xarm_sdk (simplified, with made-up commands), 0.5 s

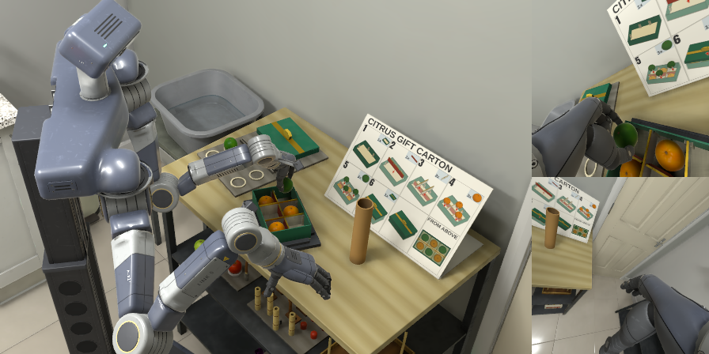R 422 -408 1241, 0 0 -100, 100 0 0, 96, tips 15 -12 123, 21 106 124, 4 106 125, -13 107 122, -28 104 102. L 514 203 1005, 2 3 -100, -61 -79 -4, 25, tips 17 -19 124, 15 -73 125, 6 -45 63, -10 -43 56, -22 -41 51. Base. Camera 215 -1300 2335, 12 75 -65, 99 -15 0
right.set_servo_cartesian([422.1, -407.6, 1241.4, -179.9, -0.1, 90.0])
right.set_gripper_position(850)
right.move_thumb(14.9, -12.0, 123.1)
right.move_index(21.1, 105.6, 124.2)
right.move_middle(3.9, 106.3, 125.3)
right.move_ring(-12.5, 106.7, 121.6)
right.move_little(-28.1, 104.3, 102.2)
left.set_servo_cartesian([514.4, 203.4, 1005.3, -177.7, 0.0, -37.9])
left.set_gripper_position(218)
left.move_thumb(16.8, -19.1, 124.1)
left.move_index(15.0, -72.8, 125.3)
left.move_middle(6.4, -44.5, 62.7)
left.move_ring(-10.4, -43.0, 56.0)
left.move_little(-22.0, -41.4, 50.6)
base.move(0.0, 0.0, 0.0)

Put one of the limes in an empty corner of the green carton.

right.set_servo_cartesian([422.5, -408.3, 1241.0, -179.9, -0.1, 90.0])
left.set_servo_cartesian([513.5, 203.4, 977.6, -177.4, -0.3, -38.4])
left.set_gripper_position(83)
left.move_thumb(16.7, -36.1, 121.1)
left.move_index(17.4, -57.4, 122.4)
left.move_middle(6.4, -44.6, 62.6)
left.move_ring(-10.7, -42.5, 55.6)
left.move_little(-21.6, -41.4, 50.6)
base.move(-0.2, 0.0, 0.0)
